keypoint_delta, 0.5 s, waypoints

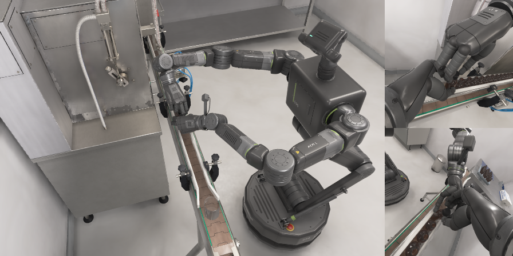R -87 867 941, 0 100 0, 48 0 -88, 30, tips 15 24 124, 24 69 125, 6 69 125, -10 40 63, -22 39 56. L -82 910 939, -21 59 78, 97 0 26, 25, tips 15 -30 124, 24 -70 125, 6 -70 125, -10 -43 56, -22 -42 51. Camera 1884, -3 72 69, 100 4 0

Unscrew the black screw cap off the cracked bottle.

R501492501534500505464500496t500500500i500500500m500500500r500500502l501500503 L500500500486500497514500504t504465484i498518495m499517493r500500500l500500500
